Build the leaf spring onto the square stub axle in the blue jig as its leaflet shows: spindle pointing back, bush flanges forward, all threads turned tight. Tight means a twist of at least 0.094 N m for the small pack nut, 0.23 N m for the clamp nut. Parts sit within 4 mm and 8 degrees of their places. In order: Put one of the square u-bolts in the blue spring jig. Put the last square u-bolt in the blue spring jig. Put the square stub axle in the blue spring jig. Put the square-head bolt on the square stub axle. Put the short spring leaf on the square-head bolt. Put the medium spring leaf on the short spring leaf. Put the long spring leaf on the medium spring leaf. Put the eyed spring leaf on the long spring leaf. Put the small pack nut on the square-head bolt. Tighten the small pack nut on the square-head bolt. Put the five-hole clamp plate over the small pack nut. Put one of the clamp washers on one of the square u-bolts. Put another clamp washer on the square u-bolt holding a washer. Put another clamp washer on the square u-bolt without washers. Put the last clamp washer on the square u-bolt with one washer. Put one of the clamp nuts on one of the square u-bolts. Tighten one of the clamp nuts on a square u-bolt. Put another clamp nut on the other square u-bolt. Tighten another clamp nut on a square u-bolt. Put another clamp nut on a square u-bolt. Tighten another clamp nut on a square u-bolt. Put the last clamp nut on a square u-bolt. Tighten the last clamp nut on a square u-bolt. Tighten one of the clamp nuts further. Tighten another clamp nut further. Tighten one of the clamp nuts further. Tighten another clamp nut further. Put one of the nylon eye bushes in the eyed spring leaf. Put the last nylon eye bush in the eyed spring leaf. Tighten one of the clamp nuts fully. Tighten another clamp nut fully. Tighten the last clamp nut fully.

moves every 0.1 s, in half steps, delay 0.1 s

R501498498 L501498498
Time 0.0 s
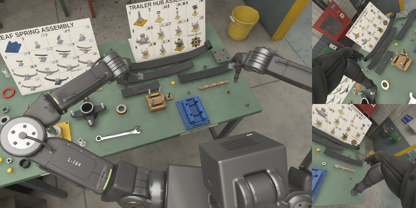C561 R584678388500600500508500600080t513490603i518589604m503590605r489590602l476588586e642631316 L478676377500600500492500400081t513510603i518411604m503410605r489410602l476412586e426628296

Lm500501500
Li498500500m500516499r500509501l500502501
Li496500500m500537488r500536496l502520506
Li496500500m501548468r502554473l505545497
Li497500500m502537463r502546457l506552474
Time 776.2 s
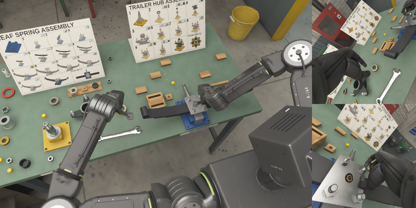C561 R558724383500600508491492599013t511521591i515557592m506538553r492535548l481535544e621638370 L472689349500600501487500401006t512474604i513448605m505464563r492466556l482467550e447654255

R503490499t502501500m499500505l501498504
R504480499r500500502l501499503
R503470499m500500503
R503468499r500500502
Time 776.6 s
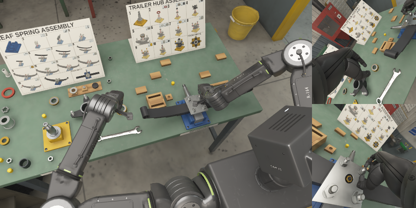C561 R558723383499600508491492599014t513521591i515558592m505537561r492534552l482533548e621637369 L471689349500600501487501401006t512474604i513448605m505464563r492466556l482467550e447654255

R503476499500498500500r500500502l500500501
R503488499
hold
hold
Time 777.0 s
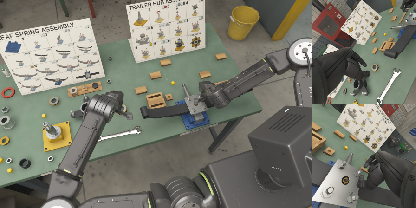C561 R558719383499600508491492599014t514521591i515558592m506536562r492534555l482533550e623634369 L471689349500600501487501401006t512474604i513448605m505464563r492466556l482467550e447654255

R499486491500490500500
R493474481500478500500
R487470469502468501500e513474492
R484476459502464501500e507478492
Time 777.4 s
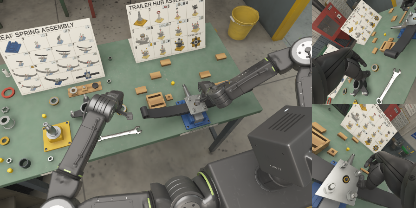C561 R557716381499600508483492598013t514521591i515558592m506536562r492534555l482533550e624633368 L471689349500600501487501401006t512474604i513448605m505464563r492466556l482467550e447654255

R480486450499462502500e502486494
R477494447497460501500e499494497
R477502447498460499500e494500500
R478508449500462500500e491504501
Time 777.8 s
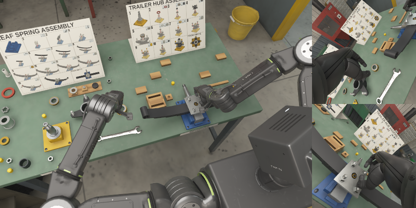C561 R553714372497600508460492591013t514521591i515558592m506536562r492534555l482533550e624630367 L471689349500600501487501401006t512474604i513448605m505464563r492466556l482467550e447654255

R482516459499466502500e492512504
R489520469499472502500
R495518482497482501500
R499512491500490500500
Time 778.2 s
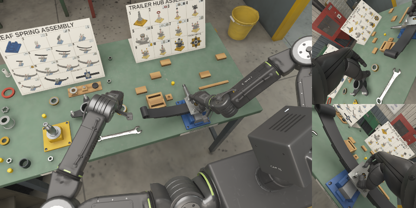C561 R549716366495600507443492582013t514521591i515558592m506536562r492534555l482533550e623631367 L471689349500600501487501401006t512474604i513448605m505464563r492466556l482467550e447654255

hold
hold
R503500499
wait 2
R503514499
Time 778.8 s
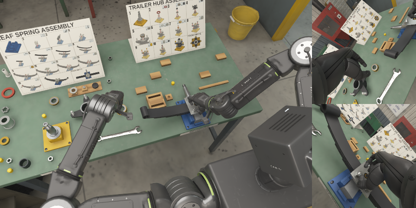C561 R549718365495600507441492580013t514521591i515558592m506536562r492534555l482533550e623633368 L471689349500600501487501401006t512474604i513448605m505464563r492466556l482467550e447654255

R503526497497502501500
R503532497
R503528497
R503518499
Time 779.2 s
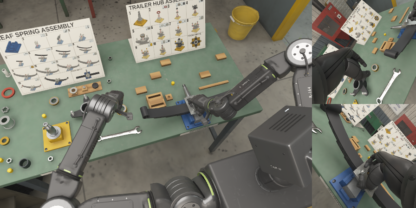C561 R549722365495600506441492581013t514521591i515558592m506536562r492534555l482533550e622636369 L471689349500600501487501401006t512474604i513448605m505464563r492466556l482467550e447654255

hold
hold
hold
Rt501505500i500495500
hold
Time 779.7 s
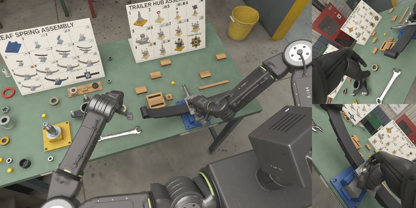C561 R549724365495600506441492581013t514521591i515558592m506536562r492534555l482533550e622638370 L471689349500600501487501401006t512474604i513448605m505464563r492466556l482467550e447654255

Ri500495500
Ri500495500
Ri500500499
Rt500501500
Rt500502498i501495498
Rt501511494i503485493m500500498r500500498l500501498
